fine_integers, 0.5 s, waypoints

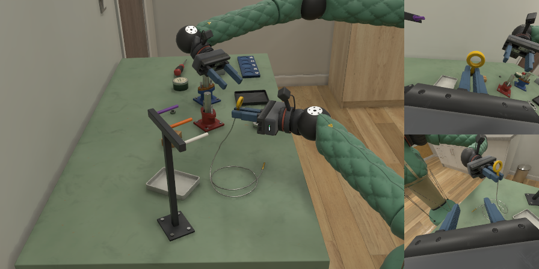R 838 143 247, -72 53 -44, 56 82 8, 56. L 794 293 223, 98 -19 -2, -19 -98 0, 8. Camera 627 1338 775, 22 -84 -50, -97 -22 -5
83800,14328,24678,-5607,-19752,-4528,5627,79436,29266,22264,21418,-2072,20977,811

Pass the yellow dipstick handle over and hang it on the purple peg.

84513,12944,24651,-5595,-19767,-4508,5627,84699,34625,25162,24231,2624,21357,0
